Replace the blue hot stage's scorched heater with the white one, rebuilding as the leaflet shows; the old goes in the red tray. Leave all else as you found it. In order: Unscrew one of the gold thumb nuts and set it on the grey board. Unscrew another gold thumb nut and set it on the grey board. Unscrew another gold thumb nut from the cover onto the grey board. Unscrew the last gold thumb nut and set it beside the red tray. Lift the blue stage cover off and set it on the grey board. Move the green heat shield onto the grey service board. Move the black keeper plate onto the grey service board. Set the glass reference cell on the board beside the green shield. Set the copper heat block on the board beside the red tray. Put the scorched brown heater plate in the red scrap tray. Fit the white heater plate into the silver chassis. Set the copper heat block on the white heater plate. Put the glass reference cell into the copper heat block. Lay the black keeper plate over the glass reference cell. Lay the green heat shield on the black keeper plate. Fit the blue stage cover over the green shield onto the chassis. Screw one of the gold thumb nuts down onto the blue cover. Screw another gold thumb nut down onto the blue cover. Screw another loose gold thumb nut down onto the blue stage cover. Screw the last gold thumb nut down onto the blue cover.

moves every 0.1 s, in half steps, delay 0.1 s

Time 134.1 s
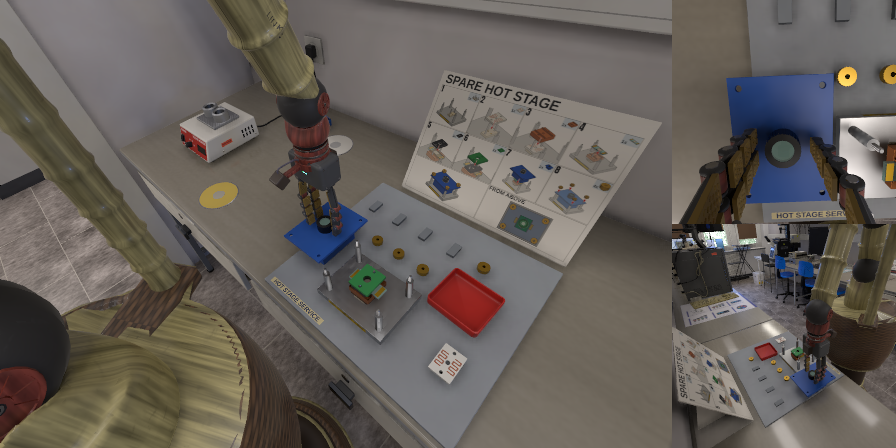C547 R483633375500600500571500430058e459474325

R498460496
R503452490
R508456481
R517470463
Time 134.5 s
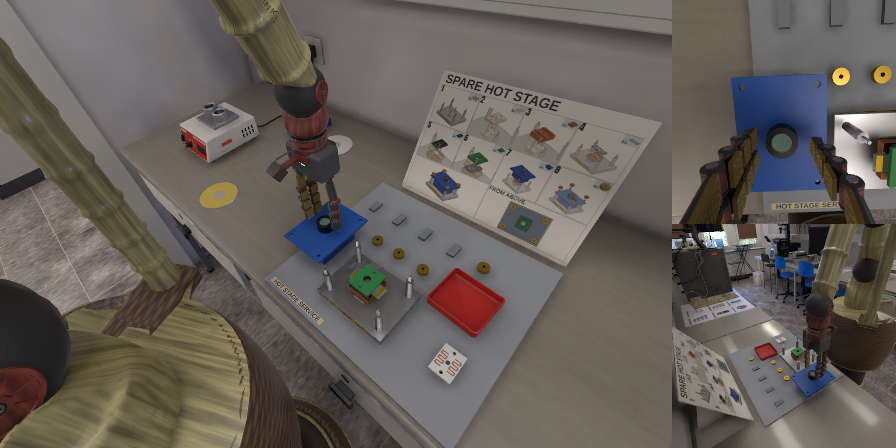C547 R483626374500600500571500430058e457470321

R529484444
R538494427
R545496414
R550496408
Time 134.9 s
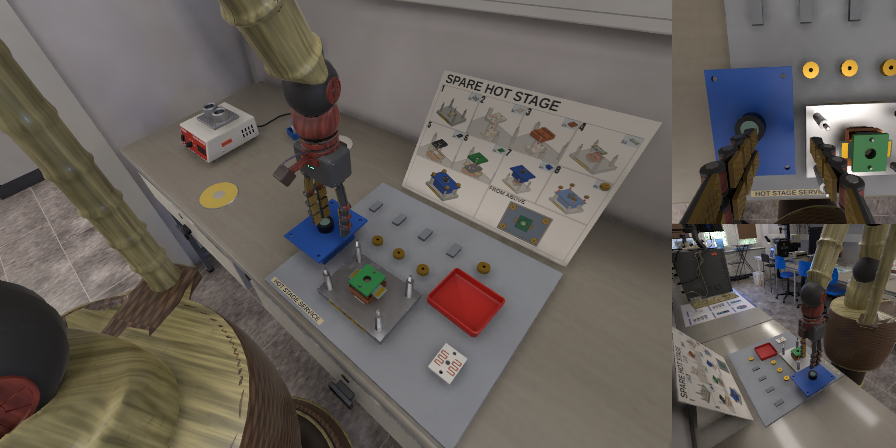C547 R490623363500600500571500430058e459466313

R550496408
R541504419
R531514438
R521528460
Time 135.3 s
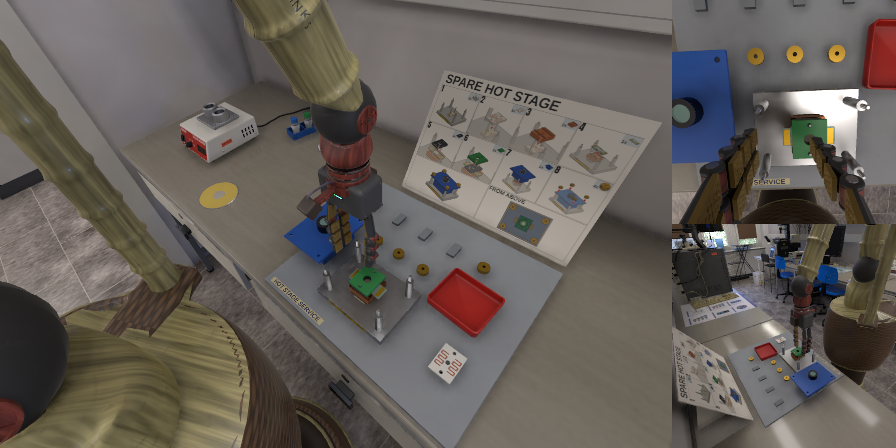C547 R500623344499600501571501430058e464464304

R512540475
R505542488
R498536496
R496520498
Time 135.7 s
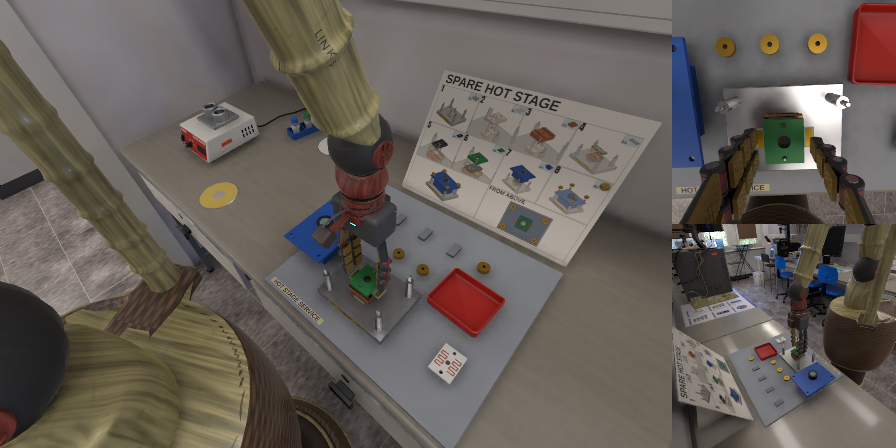C547 R504631338499600500571500430058e470469305

hold
hold
hold
R498498500500500500485
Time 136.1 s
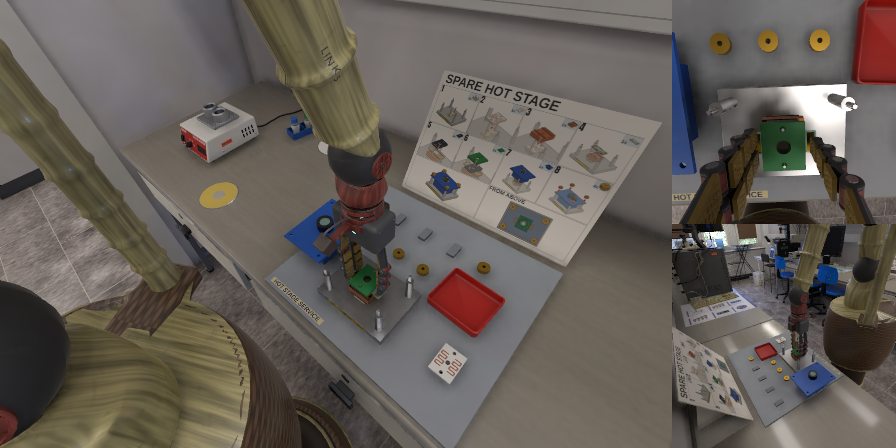C547 R504634338500600500571500430058e471470307

hold
hold
R498496498
hold
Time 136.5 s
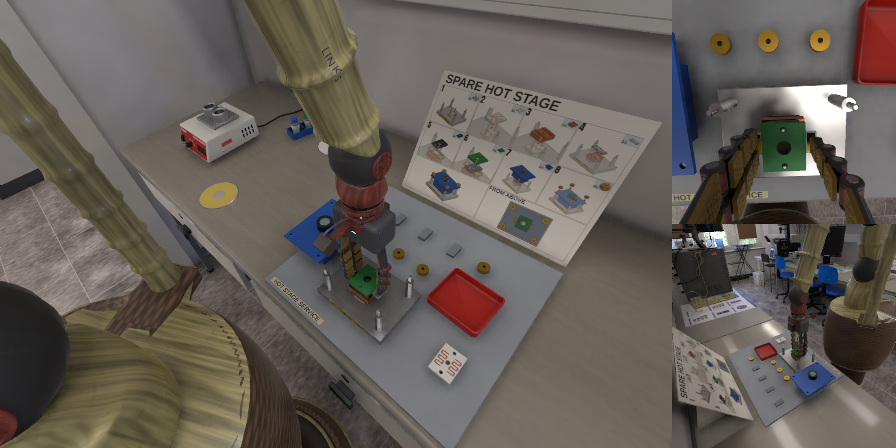C547 R504634338500600500571500430058e471471307

hold
hold
hold
hold
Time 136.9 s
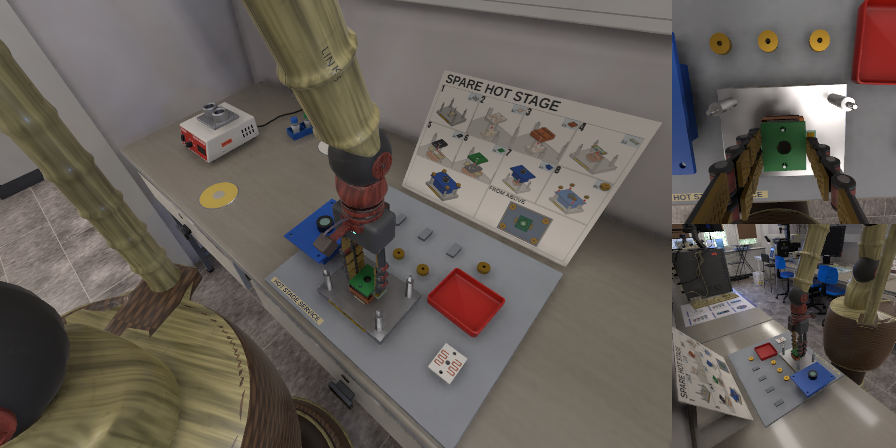C547 R504634338500600500571500430047e471471307

R498486500
R498472500
R499456508
R500448518
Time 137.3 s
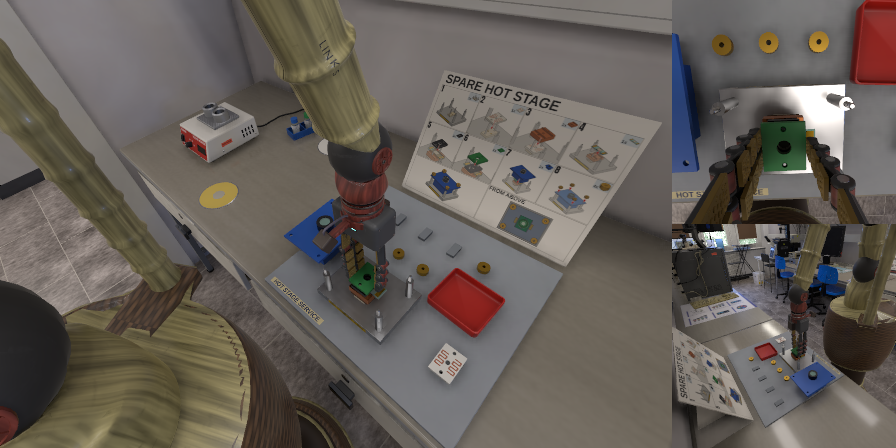C547 R504632338500600500571500430047e470469306

R503454534
R506470551
R510484573
R513494589
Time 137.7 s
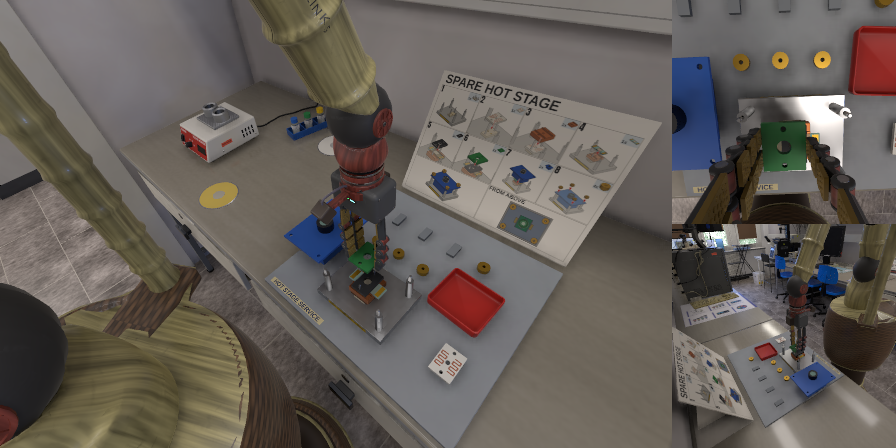C547 R505623346500600500571500430047e466466305

R514496599
R512498601
R512496601
R512496601
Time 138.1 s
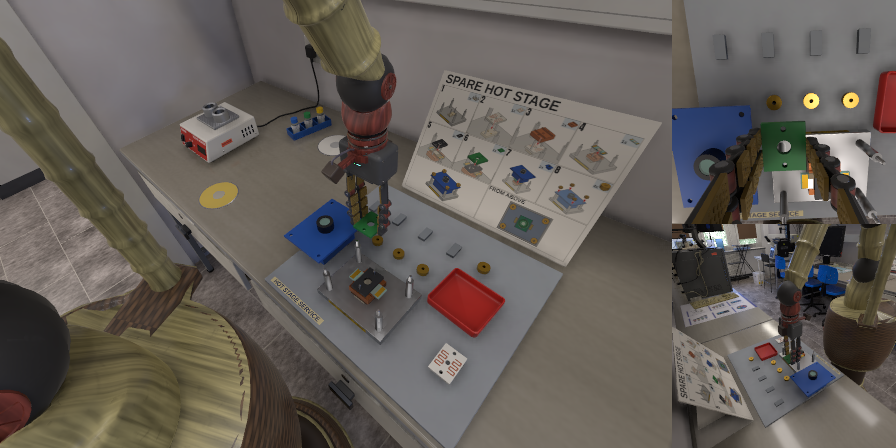C547 R508623367500600499571499430047e468471317

R514500601
R514508598
R513522587
R508536571
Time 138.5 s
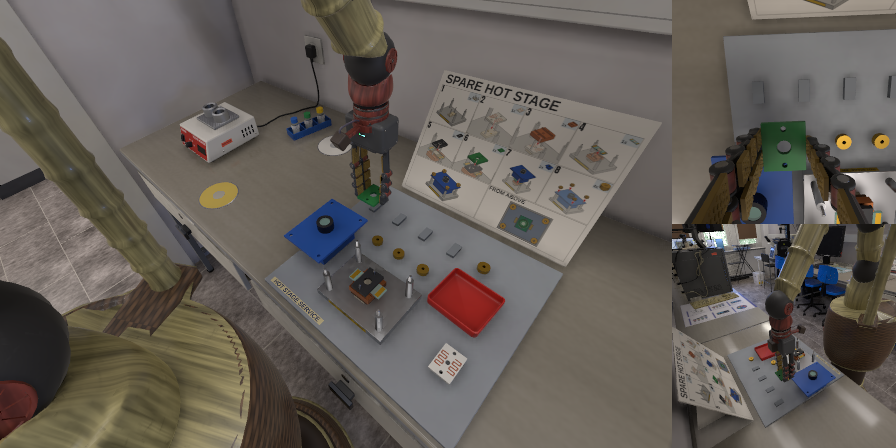C547 R511624389500600499571499430047e471479329

R506554551
R503570534
R501572516
R500560504
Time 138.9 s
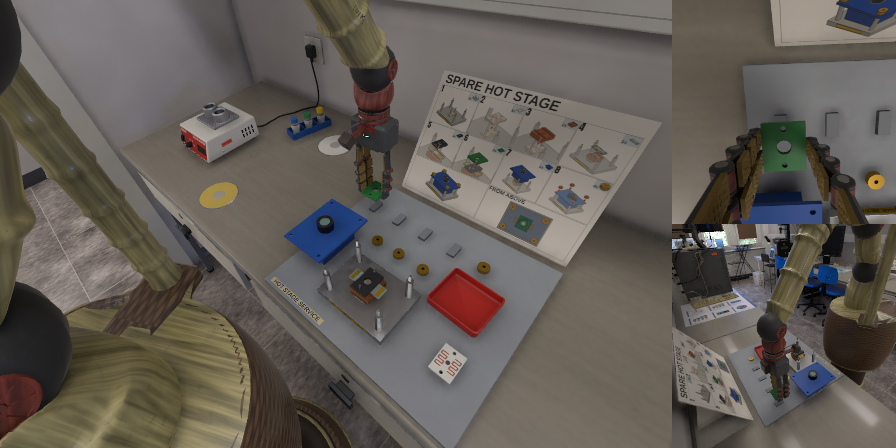C547 R513635402499600499571500430047e475491340

R498542498
R498524496502500498500
R498510496
hold
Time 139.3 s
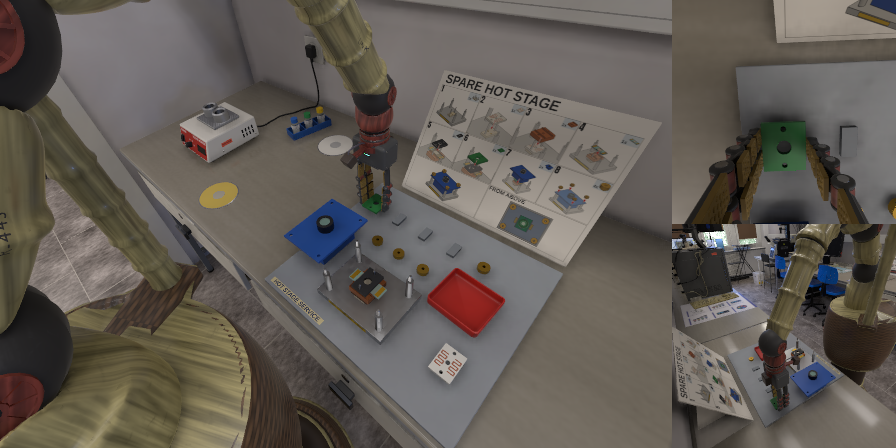C547 R513646403500600500571500430047e477497343

hold
R498498500500500500511
hold
hold
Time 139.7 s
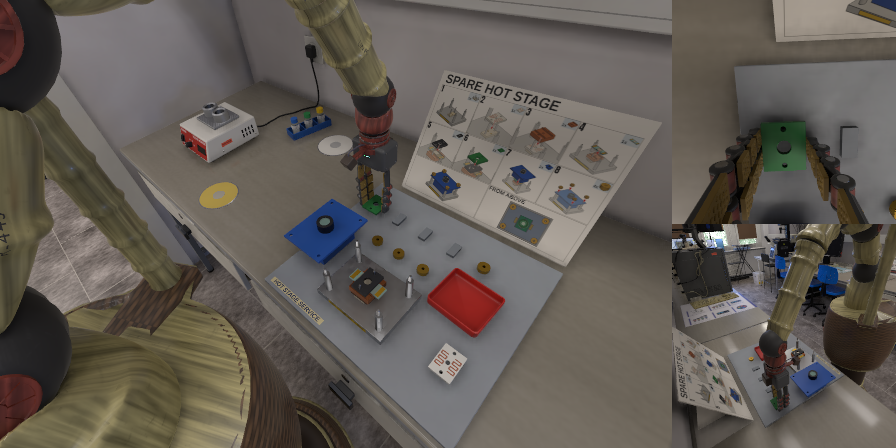C547 R513646403500600500571500430047e477498344

hold
hold
hold
R498488498
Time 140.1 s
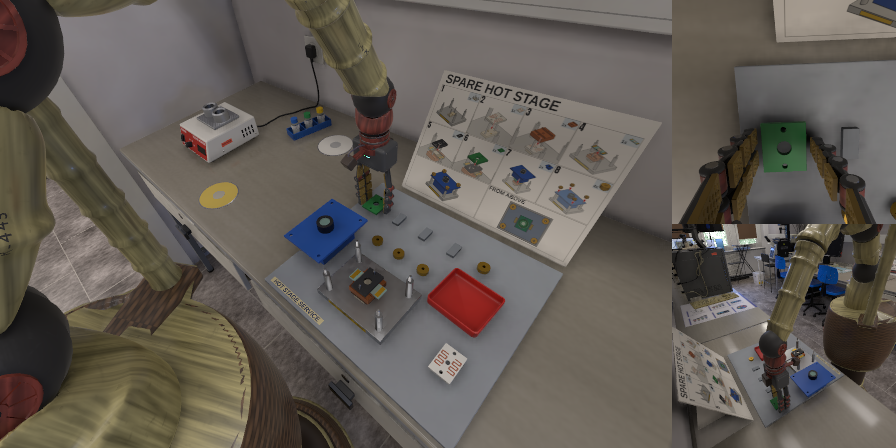C547 R513647403500600500571500430058e477498344

R498466498
R497440494
R495418484
R492412471
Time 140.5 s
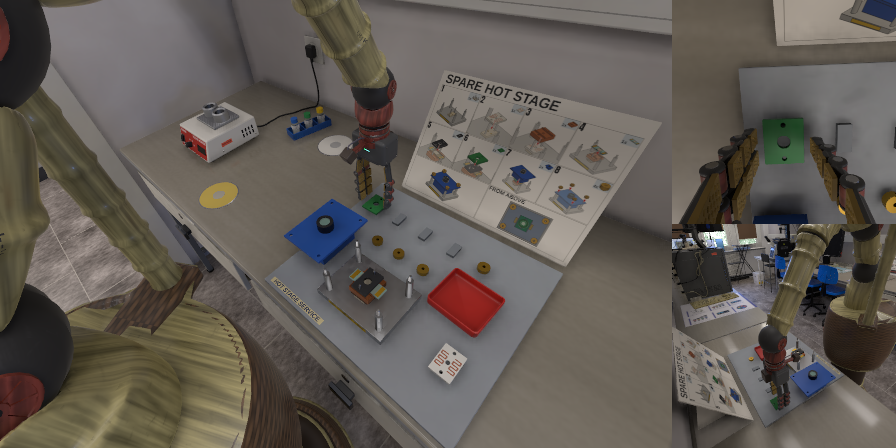C547 R513641403500600500571500430058e476493341

R492424455
R489444435
R485464414
R482478400
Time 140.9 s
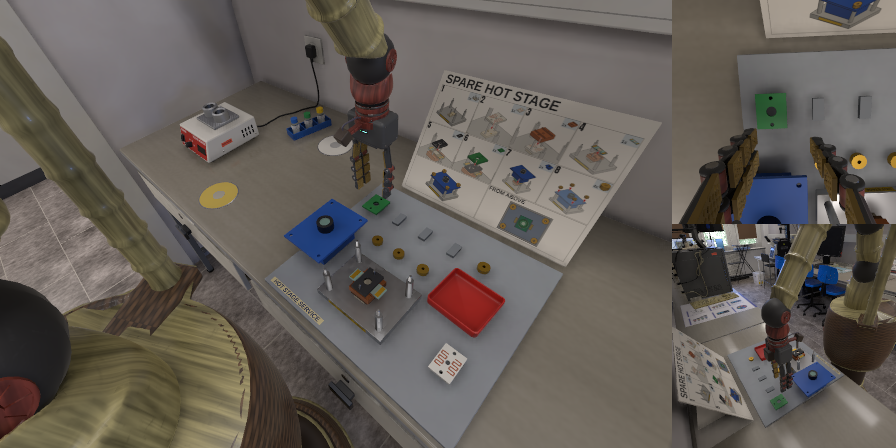C547 R512625393500600501571500430058e471480331

R481490392
R481494390
R481498390
R483498392
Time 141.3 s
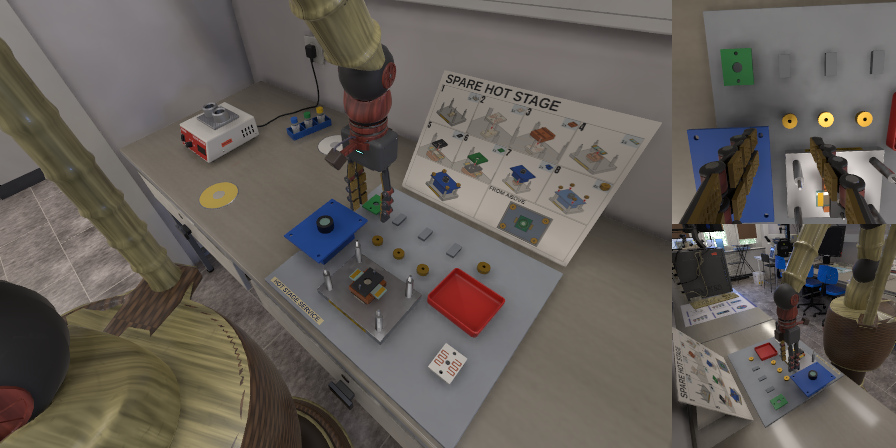C547 R508622370500600501571501430058e468471317

R483498392
R482500400
R485510418
R489522439
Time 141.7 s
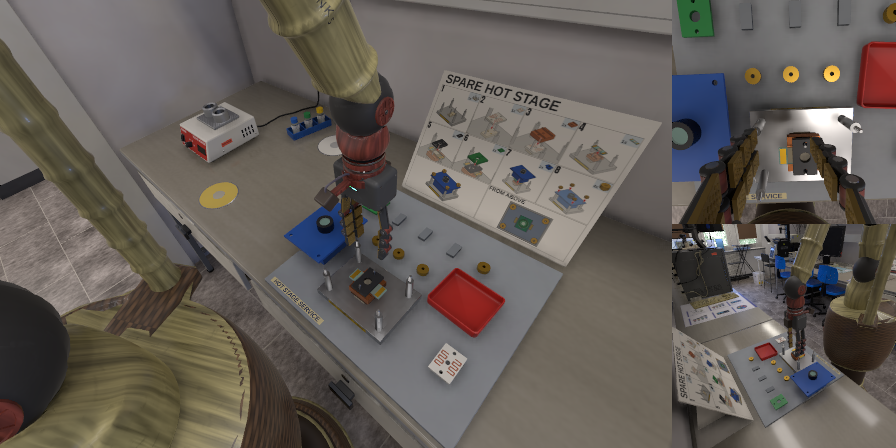C547 R505623348500600501571501430058e466466305

R493538463
R496546480
R497542492
R498530496
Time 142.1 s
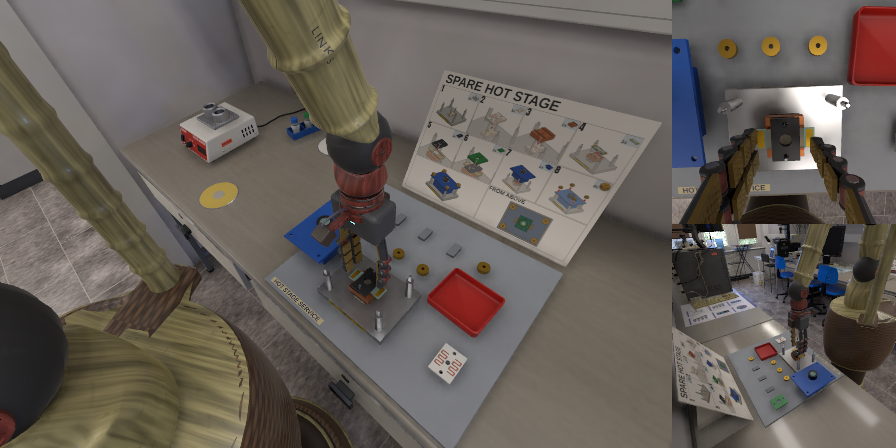C547 R504631338500600500571500430058e469469305

R496512498
hold
hold
hold
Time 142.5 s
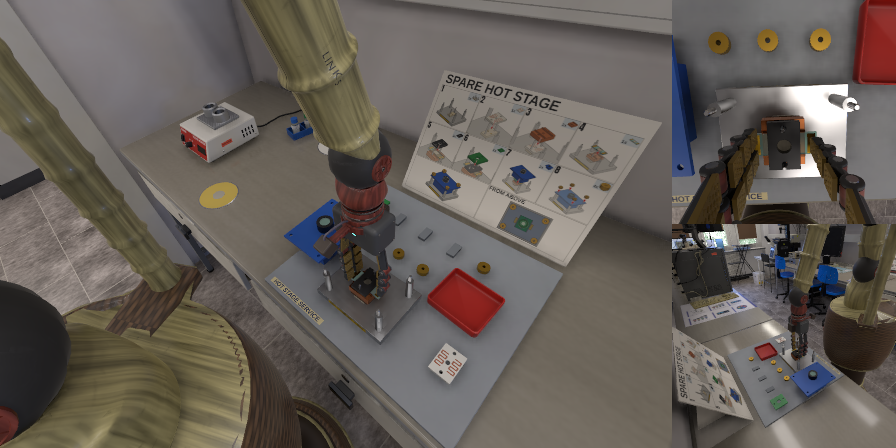C547 R504635338500600500571500430058e471471307

R500498500500500500472
hold
hold
hold
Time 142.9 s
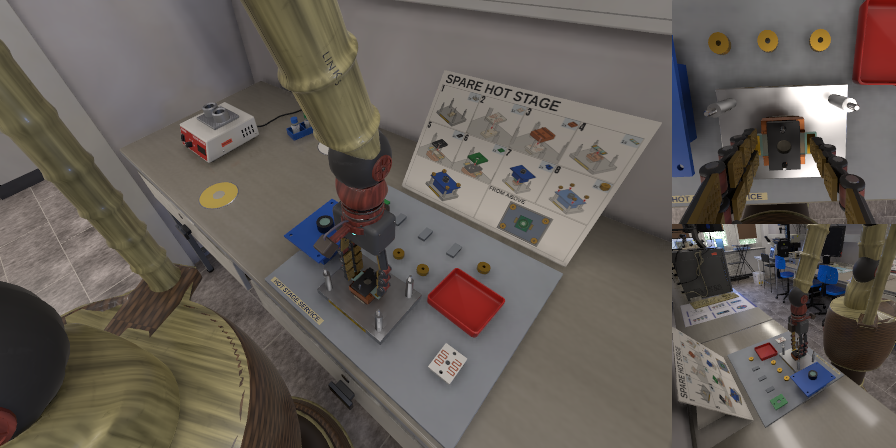C547 R504635338500600500571500430058e472471307

hold
hold
hold
hold
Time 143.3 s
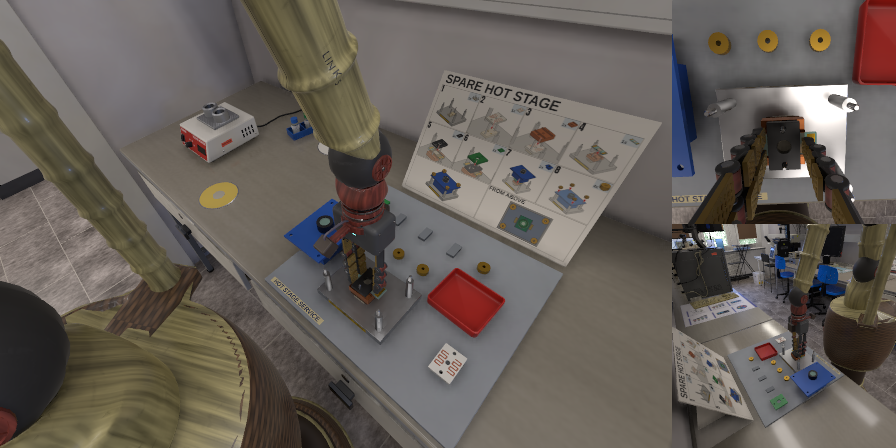C547 R504635338500600500571500430036e471471307

hold
hold
R498492498
R498480498
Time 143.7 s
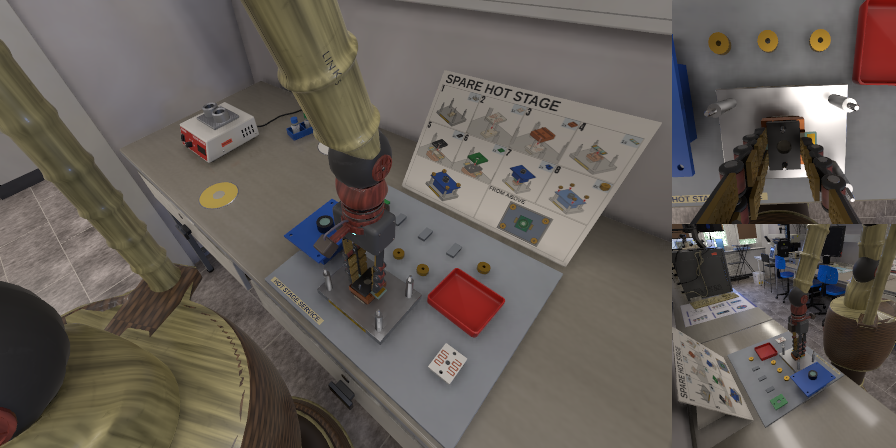C547 R504635338500600500571500430035e471471307

R498468500
R502462502
R509462509
R520474522
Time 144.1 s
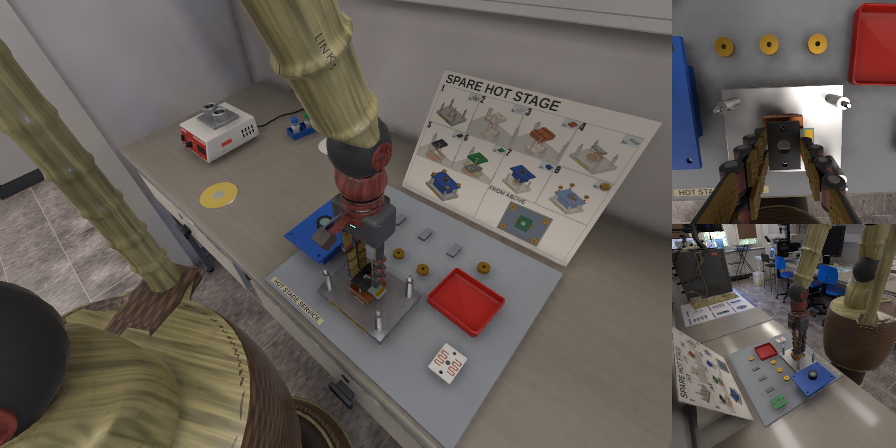C547 R504630339500600500571500430035e469468304

R533488537
R548496552
R559496563
R565496568
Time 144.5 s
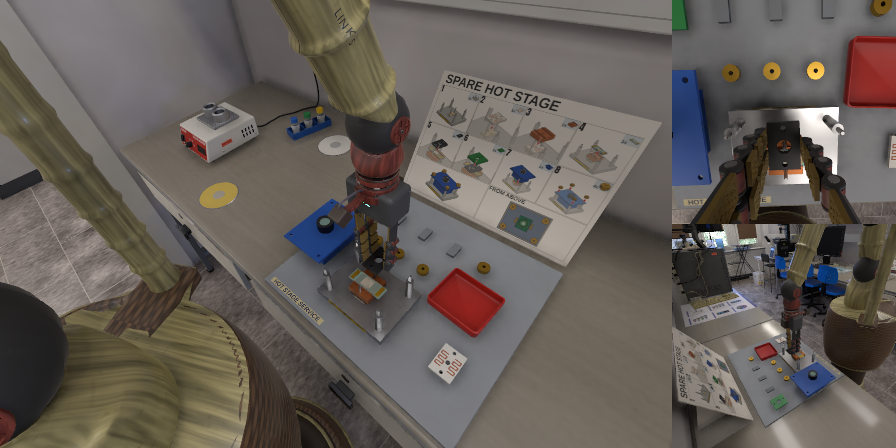C547 R512627346500600500571500430035e471469307

R566496570
R566498570
R564502570
R557514563
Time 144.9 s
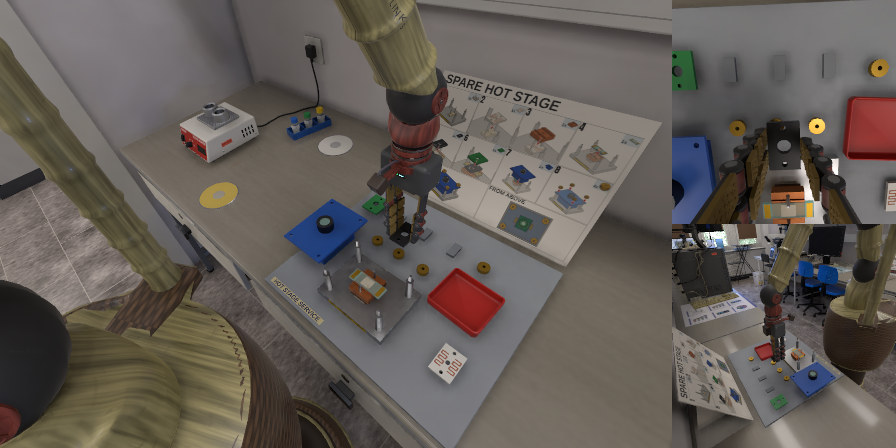C547 R527627362499600499571500430035e479476316

R548528552
R537546537
R526554526
R511556513
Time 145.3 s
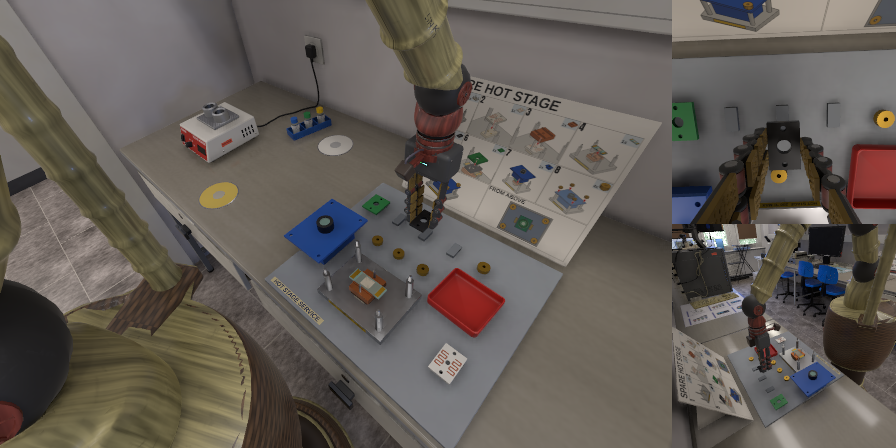C547 R538634374499600499571500430035e488487324

R503550506
R498534500
R496518498
hold
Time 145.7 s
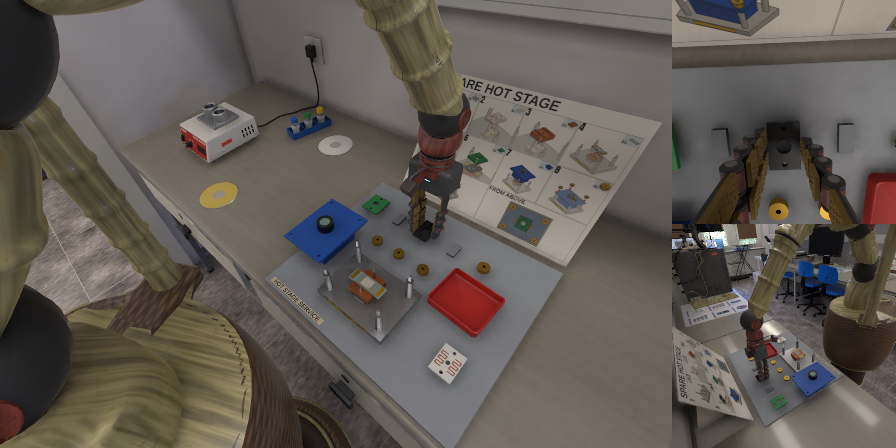C547 R540645377500600500571500430035e492495328

hold
R498498498
hold
R498498500500500500540
R498498500500500500540
R498498498500500500540
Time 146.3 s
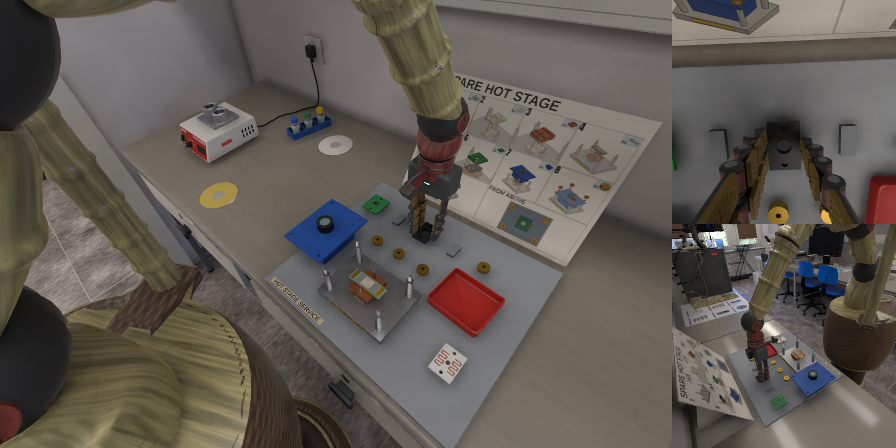C547 R540646377500600500571500430035e492496329

R498498498500500500540
R498498498500500500540
R498496498500500500540
R496496500500500498540
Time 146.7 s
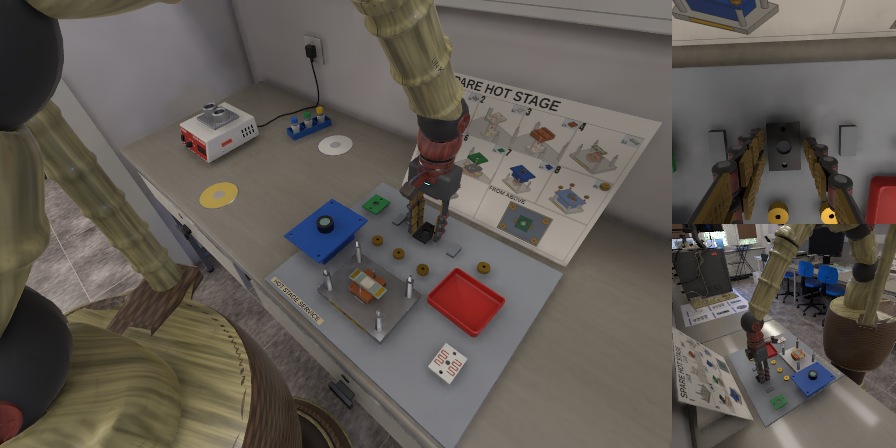C547 R540646376500600500571500430048e492496329

R496496500500500498534
hold
hold
hold
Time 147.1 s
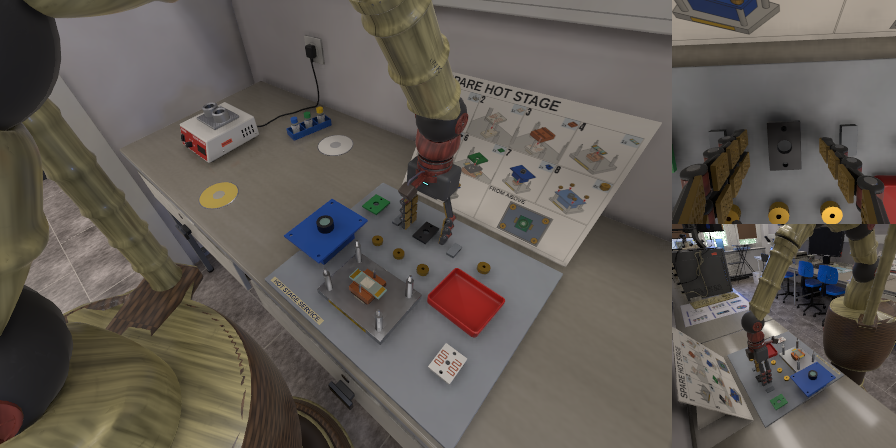C547 R540646377500600500571500430083e492496329

R498496498
R498488498
R498468498
R496446496
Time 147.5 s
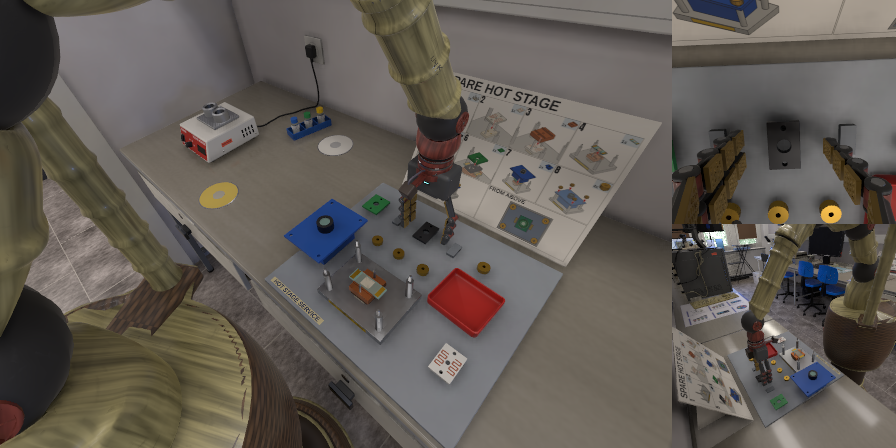C547 R540645376500600500571500430086e492495329

R489426491
R479420482
R470426471
R461442459
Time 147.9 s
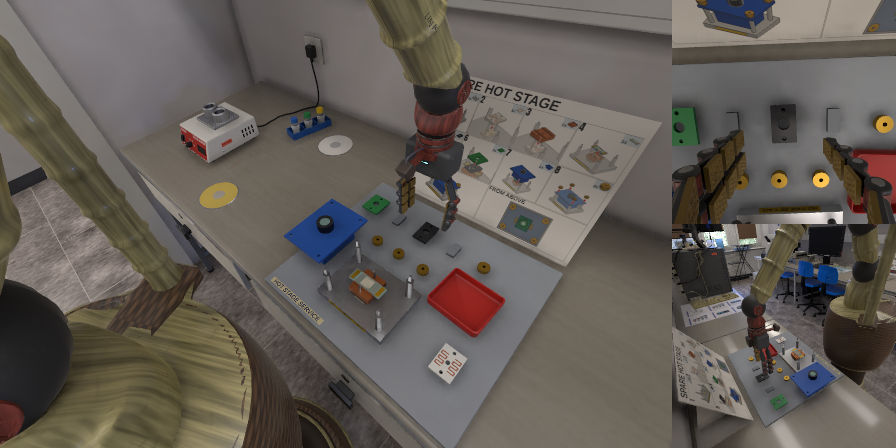C547 R537630374501600500571500430086e486485323

R448460445
R439474437
R432488428
R430494426
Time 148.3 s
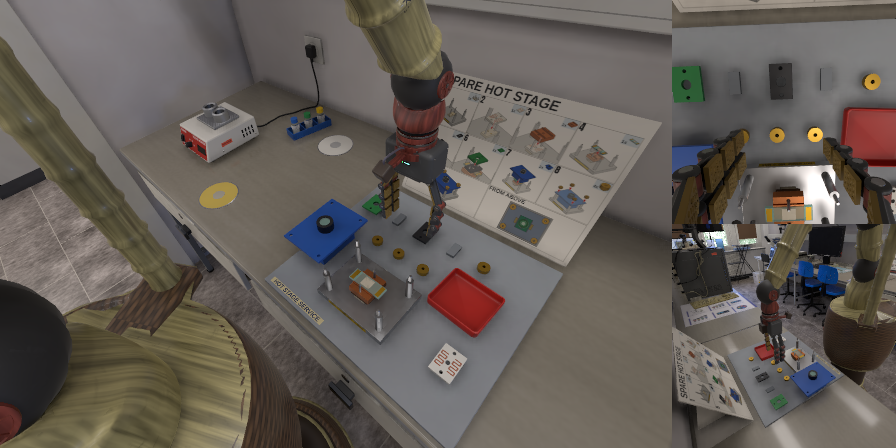C547 R526622362501600500571500430086e478474315

R428498426
R432498430
R437504437
R448510447
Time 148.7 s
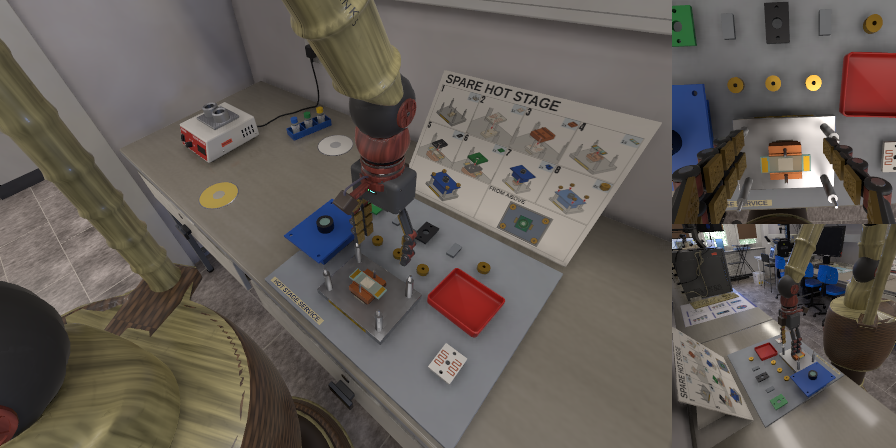C547 R511623346501600500571500430086e469467306

R461524461
R476536476
R487546487
R495548494
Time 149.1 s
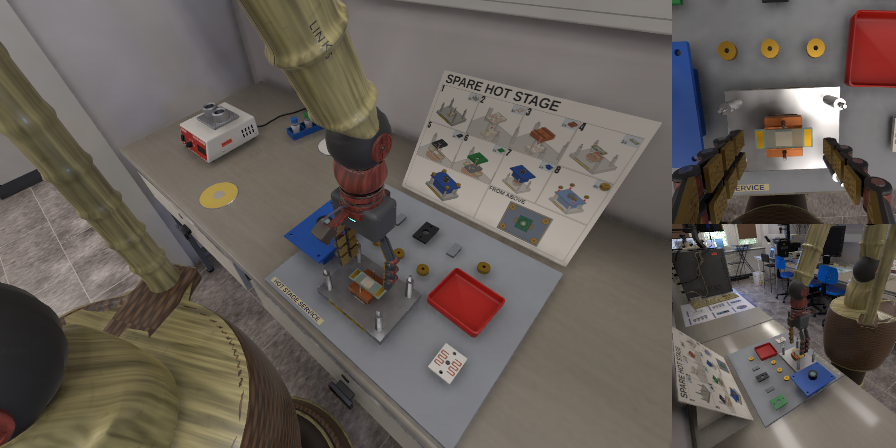C547 R504629339501600500571500430086e468467304

R496540496
R496526498
R496510500
hold
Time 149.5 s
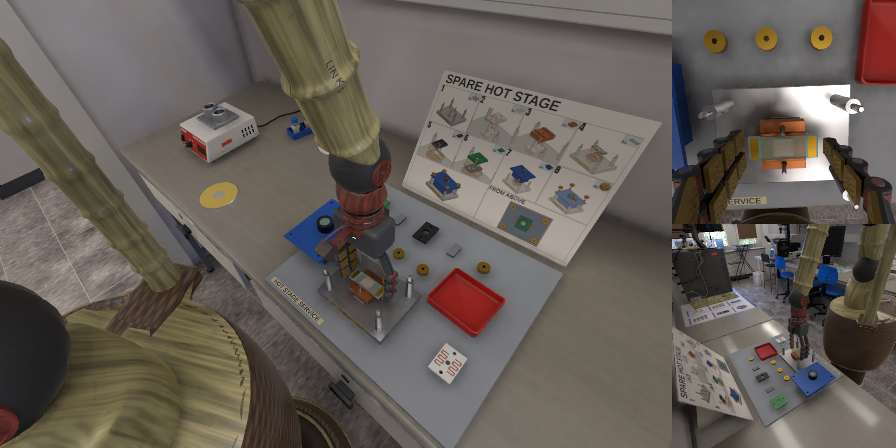C547 R504638338500600500571499430086e472473308

R498496498
hold
R498496498500500500487
hold
R498498500
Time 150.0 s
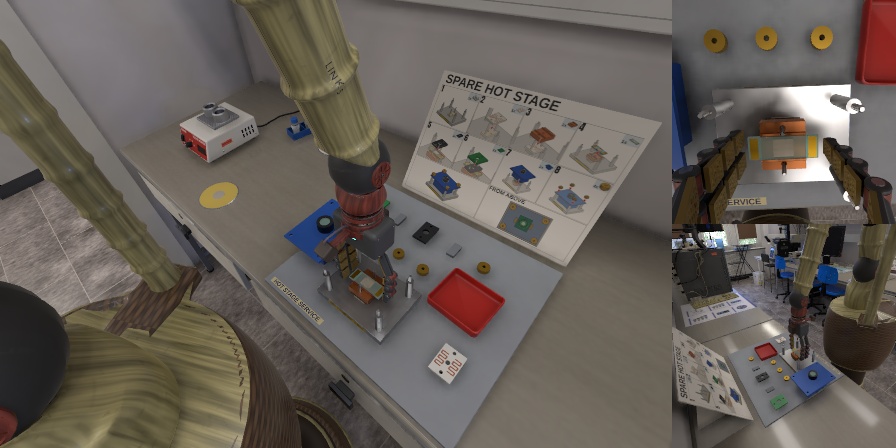C547 R504638338500600500571499430086e472473308

hold
hold
hold
R498492498
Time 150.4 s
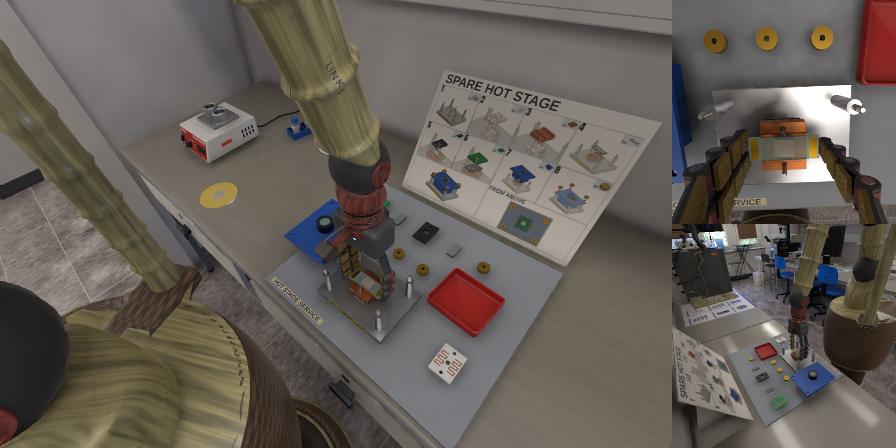C547 R504638338500600500571499430075e473473308

R498478498
R498462498
R498444500
R498440502
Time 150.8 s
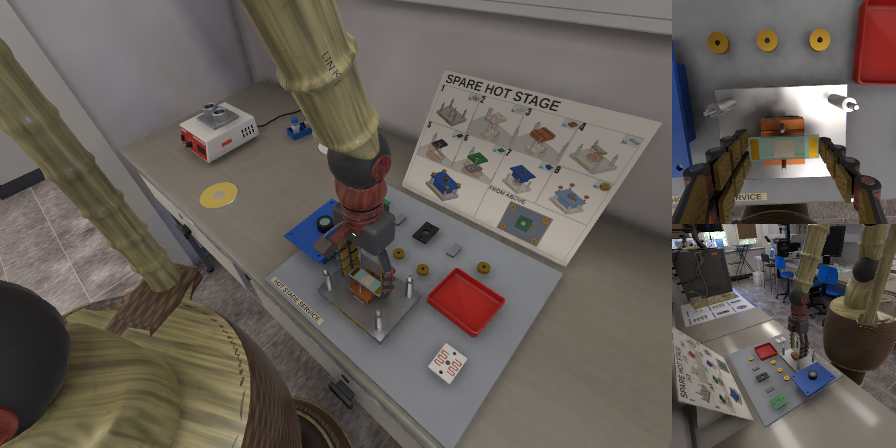C547 R504634338501600500571499430075e470471306

R503450508500496500500
R508466521500488502500
R515482537500468502500
R524492552500448500500
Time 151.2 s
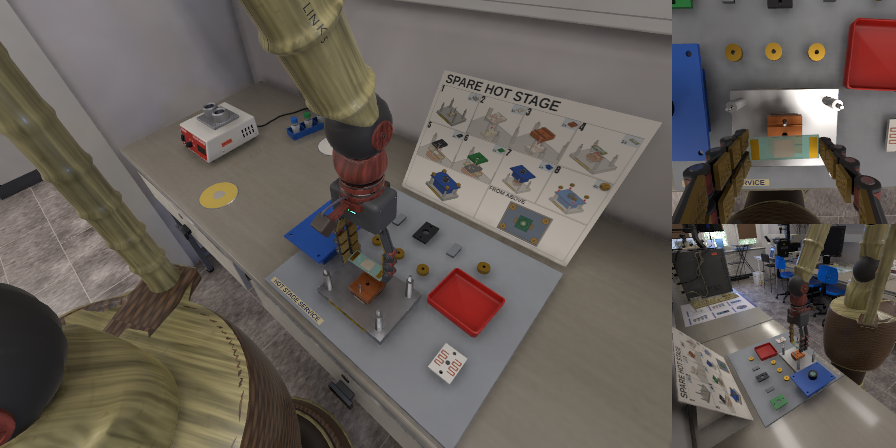C547 R505624340500600500574500433075e466465302

R532496571500434500500
R535496583500424500500
R537496589500420500500
R539496590502420500500
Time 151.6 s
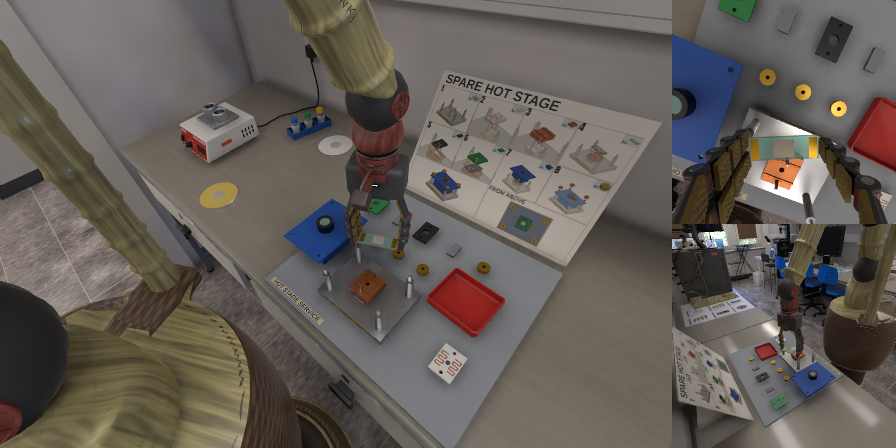C547 R512623355500600499597500475075e470469310

R537498585502420498500
R535500579502420498500
R529506567502420500500
R523514556502426500500
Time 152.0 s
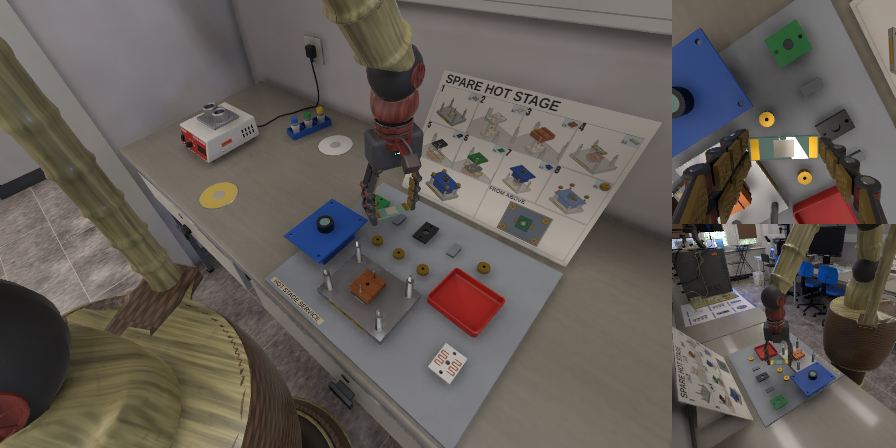C547 R520624375500600499594500535075e475476321

R520528548502446498500
R518540544502468498500
R513560535502486498500
R510572525
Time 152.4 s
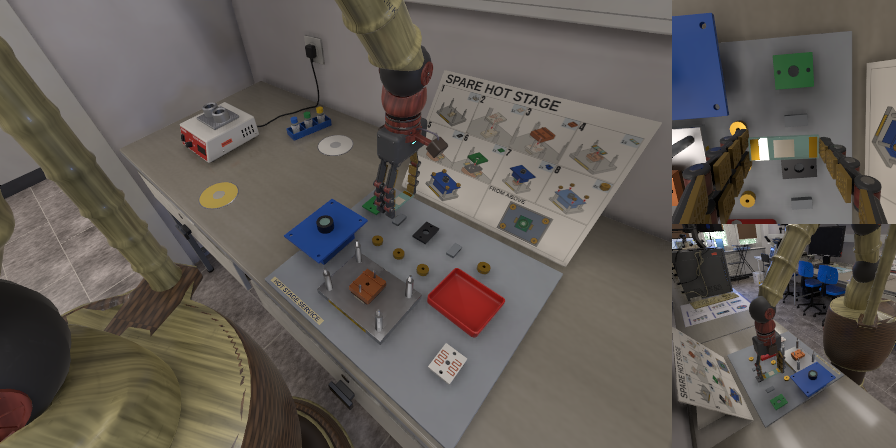C547 R525630386500600499571501570075e480485329

R503568510502500500500
R500552502
R498532498
R496518496
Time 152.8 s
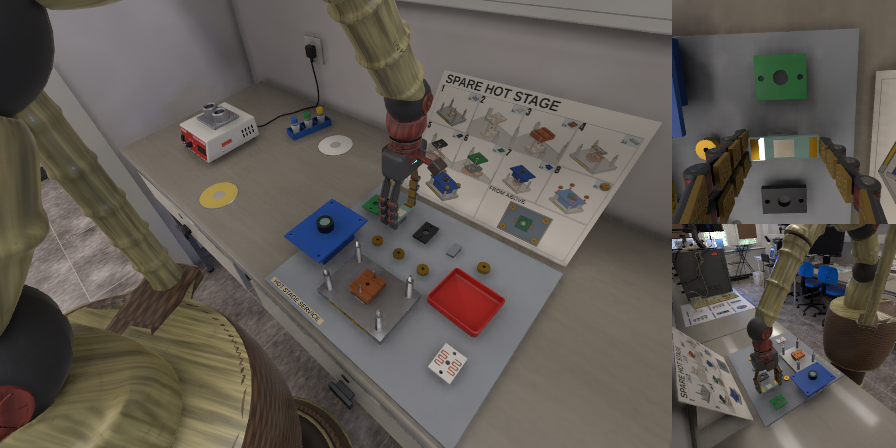C547 R527645390499600500570501572075e485496336

hold
hold
hold
R498498498500500500511
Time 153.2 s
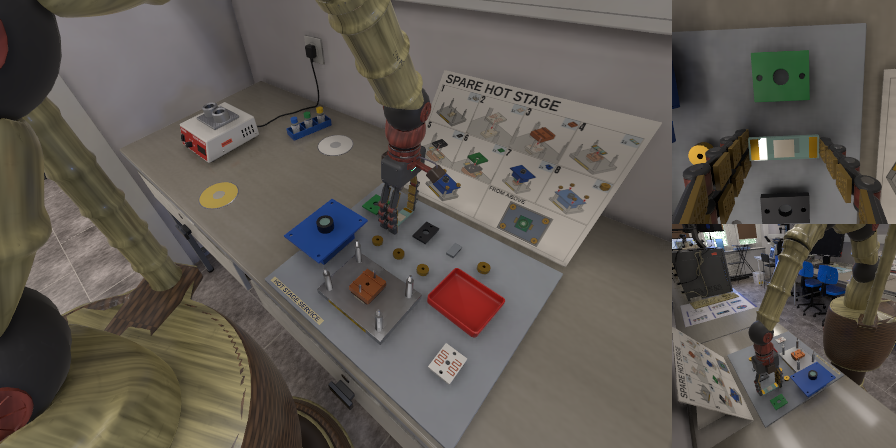C547 R527647390500600500570500571075e485497336

hold
hold
hold
hold
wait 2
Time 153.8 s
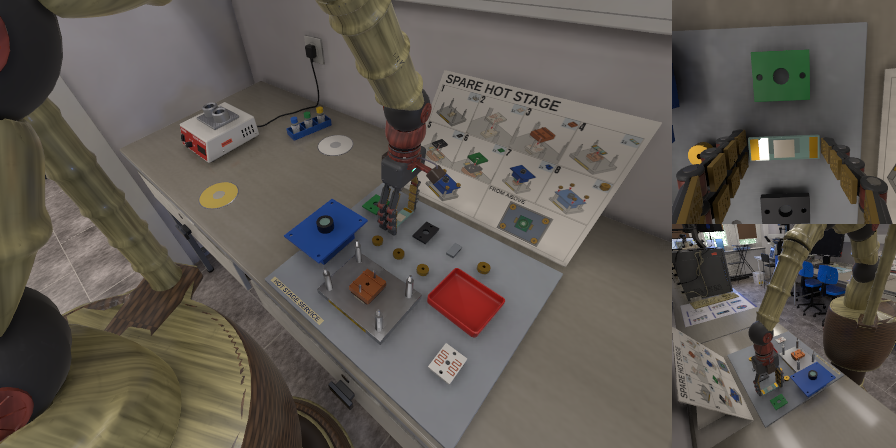C547 R527648390500600500570500571086e485497336

hold
R498488500
R498466500
R496440496
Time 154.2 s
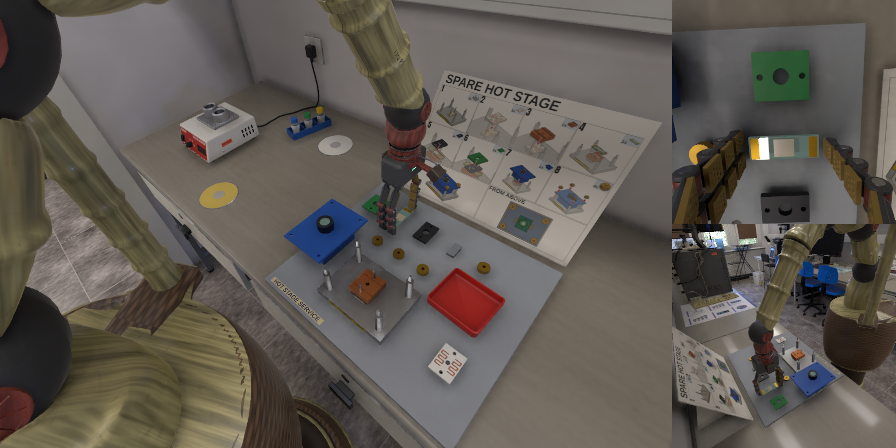C547 R527646390500600500570500571087e485497336

R493418487
R488412477500504500500
R481422462500512500500
R476442450498528500500
